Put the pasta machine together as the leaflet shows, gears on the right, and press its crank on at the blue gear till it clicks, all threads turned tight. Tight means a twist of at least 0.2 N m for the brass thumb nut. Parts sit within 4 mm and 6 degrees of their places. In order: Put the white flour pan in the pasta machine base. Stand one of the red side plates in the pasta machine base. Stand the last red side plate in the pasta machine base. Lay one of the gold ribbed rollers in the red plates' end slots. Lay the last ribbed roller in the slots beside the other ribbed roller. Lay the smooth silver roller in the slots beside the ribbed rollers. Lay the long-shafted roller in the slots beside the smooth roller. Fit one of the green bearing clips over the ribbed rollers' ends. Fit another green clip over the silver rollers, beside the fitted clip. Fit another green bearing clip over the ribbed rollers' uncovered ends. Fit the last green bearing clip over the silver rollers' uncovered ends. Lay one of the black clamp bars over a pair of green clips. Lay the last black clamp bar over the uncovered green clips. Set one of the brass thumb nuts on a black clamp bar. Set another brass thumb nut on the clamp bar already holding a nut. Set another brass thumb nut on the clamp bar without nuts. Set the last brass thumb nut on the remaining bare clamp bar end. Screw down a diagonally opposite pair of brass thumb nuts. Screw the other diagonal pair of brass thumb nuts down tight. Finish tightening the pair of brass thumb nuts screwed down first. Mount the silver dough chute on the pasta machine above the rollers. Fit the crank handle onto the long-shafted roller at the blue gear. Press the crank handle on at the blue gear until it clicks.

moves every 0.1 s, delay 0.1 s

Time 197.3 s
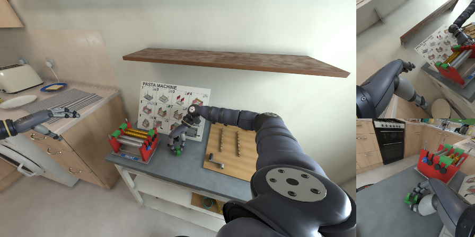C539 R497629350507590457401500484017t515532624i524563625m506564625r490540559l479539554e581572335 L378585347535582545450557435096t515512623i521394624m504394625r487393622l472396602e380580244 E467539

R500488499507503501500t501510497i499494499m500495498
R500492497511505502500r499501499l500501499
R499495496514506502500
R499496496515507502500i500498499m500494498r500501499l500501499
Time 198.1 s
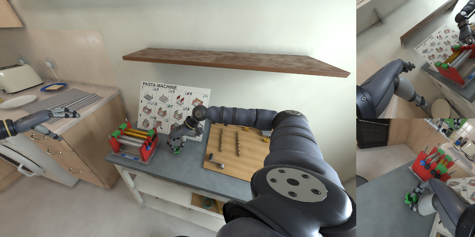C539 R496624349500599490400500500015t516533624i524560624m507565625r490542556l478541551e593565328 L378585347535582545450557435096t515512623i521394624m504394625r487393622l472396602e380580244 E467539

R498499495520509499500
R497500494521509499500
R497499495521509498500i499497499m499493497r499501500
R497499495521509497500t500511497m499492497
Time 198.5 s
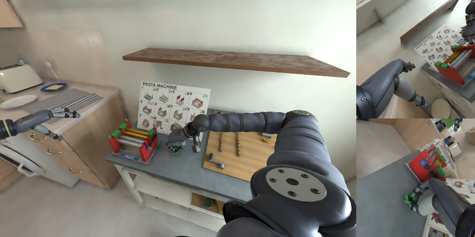C539 R495624348502597523401499514015t516533624i524560624m507565625r490542556l478541551e596565326 L378585347535582545450557435096t515512623i521394624m504394625r487393622l472396602e380580244 E467539

R496500496521509497500t500512497i499496499
R496500496521509496500t500513496i499495499m500491497e480518511
R496500497521510495500e474521514
R495500497521510494500e468528514
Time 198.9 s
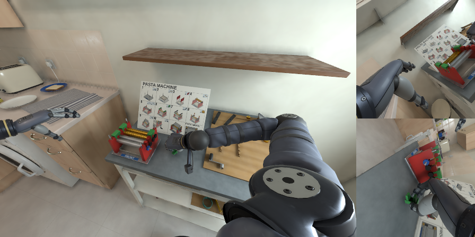C539 R494624347511587547403498525014t516533624i523561625m506564625r489543556l478541551e591570329 L378585347535582545450557435096t515512623i521394624m504394625r487393622l472396602e380580244 E467539

R495501496521509493500
R496501497521509492500
R496501497519509492500
R496502497517509492500
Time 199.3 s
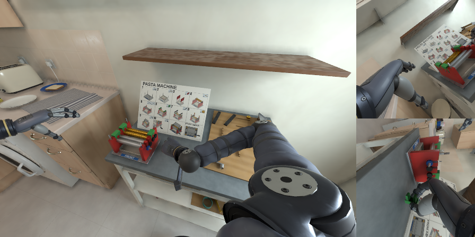C539 R492623346526568569408496538014t516533624i523560625m506564625r489543556l478541551e577582334 L378585347535582545450557435096t515512623i521394624m504394625r487393622l472396602e380580244 E467539

R497501498514507493500
R498501499510505494500
R499501499t499510497i500496499m500492497
Rt498508498i500498499m500493497
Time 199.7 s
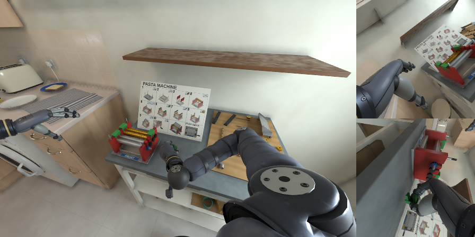C539 R492622346539549578412496547014t516533624i523560625m506564625r489543556l478541551e565591335 L378585347535582545450557435096t515512623i521394624m504394625r487393622l472396602e381580244 E467539

hold
hold
hold
R500500500499500499500
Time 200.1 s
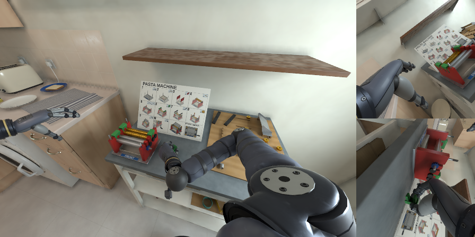C539 R491623346540548578412497547015t515532624i523560624m507564625r489543556l478541551e564592335 L378585347535582545450557435096t515512623i521394624m504394625r487393622l472396602e380580244 E467539

R500501500499500498500
R500502500498500498500
R500503500498500498500
R500502501498500497500
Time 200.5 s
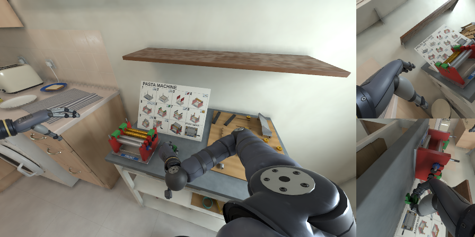C539 R491623346541549577412500547015t515532624i523560624m507564625r489543556l478541551e563592335 L378585347535582545450557435096t515512623i521394624m504394625r487393622l472396602e380580244 E467539

R499502500498500497500
R499503500498500498500
R500503500498500498500
R500504500
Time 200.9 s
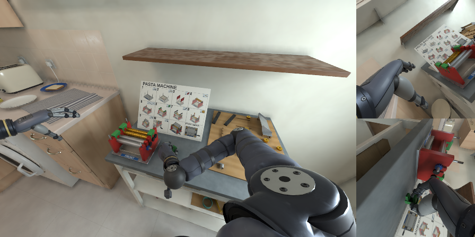C539 R491624346543549576412504547015t515532624i523560624m507564625r489543556l478541551e562592335 L378585347535582545450557435096t515512623i521394624m504394625r487393622l472396602e380580244 E467539

R500504500499500499500
hold
R500501500
hold
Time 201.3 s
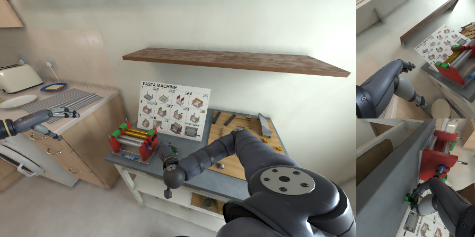C539 R491626346544550575412507547015t515532624i523560624m507564625r489543556l478541551e562592335 L378585347535582545450557435096t515512623i521394624m504394625r487393622l472396602e380580244 E467539

hold
Rt500507498i500499500m500495498
Rt500502499m500498499
Rt500499500i500501500m500501500
Rt500498500i500503500m500502500
Rt500497500i500504500m500503500
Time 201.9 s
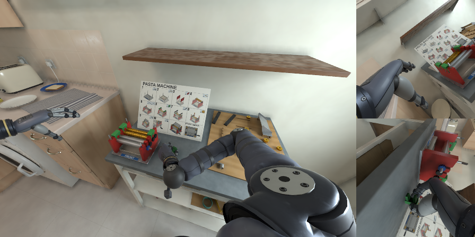C539 R491626346544550575412507547017t515531624i523560625m507565625r489543556l478541551e562592335 L378585347535582545450557435096t515512623i521394624m504394625r487393622l472396602e380580244 E467539

Rt500496500i500505500m500504500
Rt500490500i500510500m500509500r500498503l500500503
Ri500510501m500506500r500499503l500499503
Rr500498506l501498506
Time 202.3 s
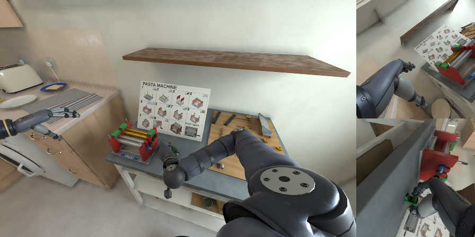C539 R491626346544550575412507547033t515523624i523569625m507573625r490542558l478541553e562592335 L378585347535582545450557435096t515512623i521394624m504394625r487393622l472396602e380580244 E467539

Rr500500504l501499503
Rr500500504l500500503
Rl500500502
Rr500500502
Rl501500501
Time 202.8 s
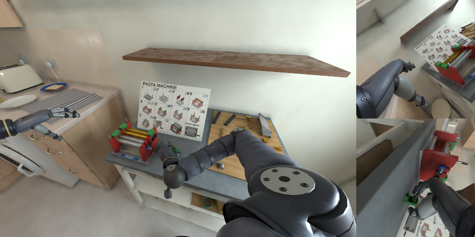C539 R491626346544550575412507547039t515520624i523574625m507574625r490541564l478540558e562592335 L378585347535582545450557435096t515512623i521394624m504394625r487393622l472396602e380580244 E467539

Rr500499501l501500501
Rt500496500i500504500m500504500
R501499500497500502500t500495500i500506500m500506500r500499501
R501498501493501504500e507492502
R501498502488501507500
R501497503485501510500
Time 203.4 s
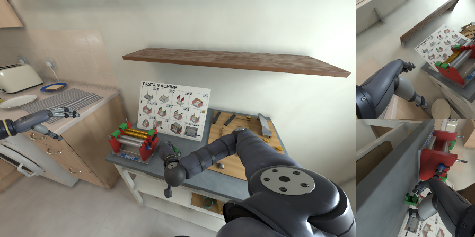C539 R492626346543555572412507547049t515515624i523579625m507579625r490540566l479540559e564591335 L378585347535582545450557435096t515512623i521394624m504394625r487393622l472396602e380580244 E467539

R502498504482502511500
R503498504481502512500
R503497504481502512500
R503497504481502512500
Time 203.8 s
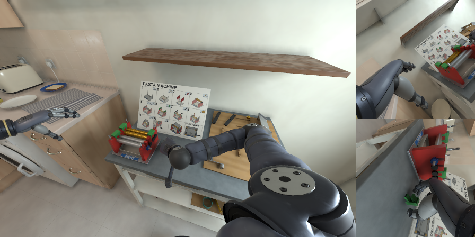C539 R492626347534577554412505548050t515515624i523579625m507580625r490540566l479540559e573585334 L378585347535582545450557435096t515512623i521394624m504394625r487393622l472396602e380580244 E467539

R502498505481502513500
R502499505481502513500
R503499505480502513500
R503499504480502513500
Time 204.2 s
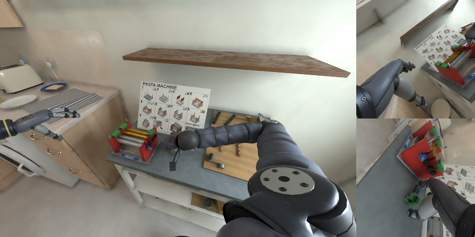C539 R492626348519594528413503550050t515515624i523579625m507580625r490540566l479540559e585577331 L378585347535582545450557435096t515512623i521394624m504394625r487393622l472396602e380580244 E467539

R503499504481502512500
R503500504481502512500
R503501504481501512500
R502501504481502513500
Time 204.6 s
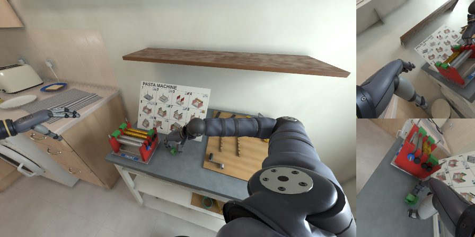C539 R493626348501600499414502552050t515515624i523579625m507580625r490540566l479540559e593571327 L378585347535582545450557435096t515512623i521394624m504394625r487393622l472396602e380580244 E467539

R502501504480502513500
R503502503480502512500t500505500i500496500m500496500
R503502503481502512500t500506500i500495500m500495500
R502502503481502513500i500495500m500495500
